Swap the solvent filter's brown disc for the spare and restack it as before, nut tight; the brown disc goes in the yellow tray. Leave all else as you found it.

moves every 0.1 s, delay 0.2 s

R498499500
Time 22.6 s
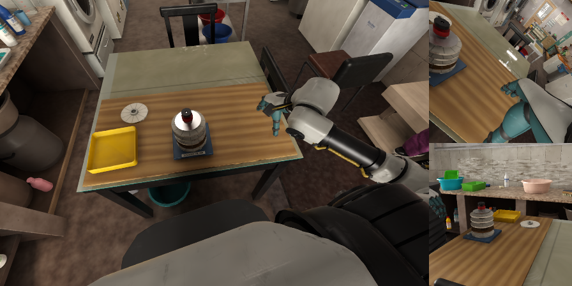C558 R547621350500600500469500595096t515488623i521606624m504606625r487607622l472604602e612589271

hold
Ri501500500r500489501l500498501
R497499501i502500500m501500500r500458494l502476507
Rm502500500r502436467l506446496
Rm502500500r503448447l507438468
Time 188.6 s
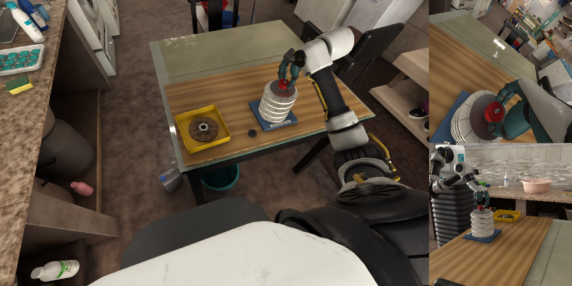C559 R570615390500600500480500598048t515513625i524577626m506576626r490543557l478541551e590600295

R480502477500503500500m500502500r500497504l501499504
R473514470500505500500i499500500r500499504l501499504
R470524465500506500500r500501503
R469528465500506501500r500500502
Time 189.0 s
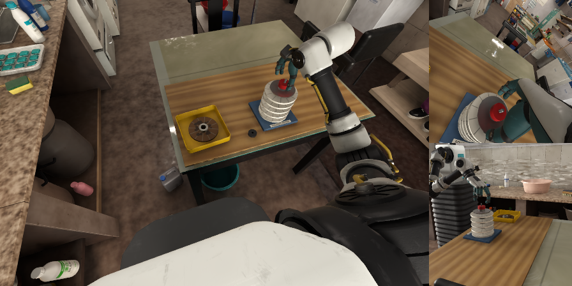C559 R564612384500600500484500599073t515502625i524591626m506591626r490540563l479539557e591600294

R470532467500506500500r500500502l500500501
R472535470499506500500
R474538473499506500500
R477541475499506500500
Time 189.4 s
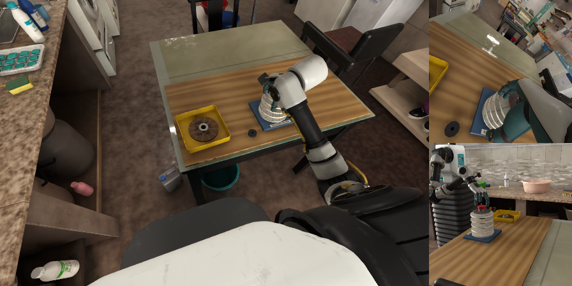C559 R552625371500600501493499600073t515502625i523590626m506591626r490540566l479539559e583613283

R481545479500506500500
R485547483500506500500
R491540490500504500500
R495532494
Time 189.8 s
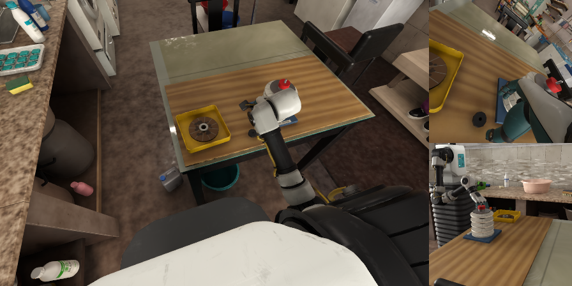C559 R544642362499600500501500600073t515502625i523590626m506591626r490540566l479539559e565626269

R498517498
hold
hold
hold
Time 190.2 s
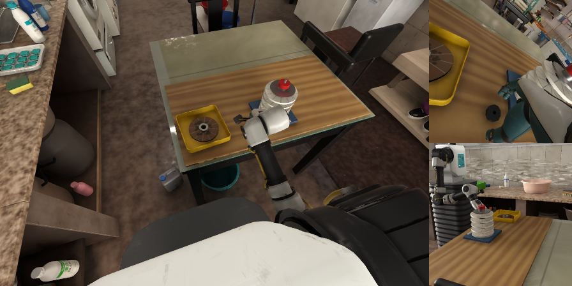C559 R543653360499600500504500600073t515502625i523590626m506591626r490540566l479539560e559629261

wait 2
R499498501
hold
R499499500500501499500
hold
R499499500500500500500
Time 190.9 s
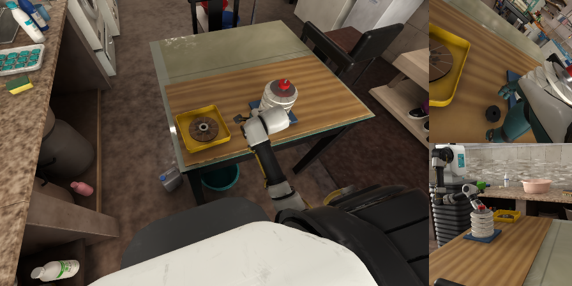C559 R543653360499600500504500600073t515502625i523590626m506591626r490540566l479539560e559629261

hold
R500503499t500510500i500489500m500488500
R501512498
R502516498t500510500i500489500m500488500
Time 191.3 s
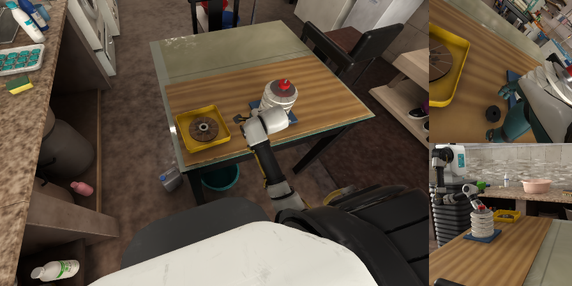C559 R543653360500600500504500600073t515502625i523590626m506591626r490540566l479539560e558629261

R501513499t500509500i500489500m500487500
R500506500t500509500i500488500m500487500
Rt500509500i500489500m500494500
Rt500510500m500495500
